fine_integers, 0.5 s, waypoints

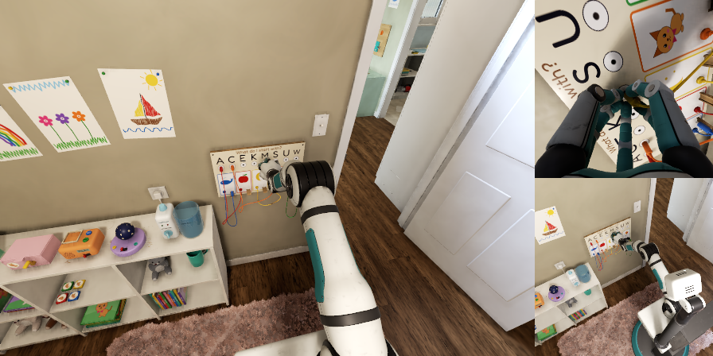R 931 -16 986, 96 0 -29, -9 95 -29, 15, tips 0 -14 146, 19 -8 145, 13 20 145, -2 9 146, -8 -3 145. Base. Head -12 40. Camera 25 169 1668, 75 -16 -64, -21 -98 0
93055,-1626,98604,-2873,18443,-2156,1538,0,-1387,14554,1929,-829,14549,1344,1966,14526,-198,917,14559,-766,-254,14511,0,0,0,-2078,6983

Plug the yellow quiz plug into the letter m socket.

93898,-1575,98665,-2917,18651,-2140,62,0,-1215,14432,1813,-607,14479,1238,1812,14504,-145,540,14375,-586,-77,14417,-5,-1,0,-2073,6986
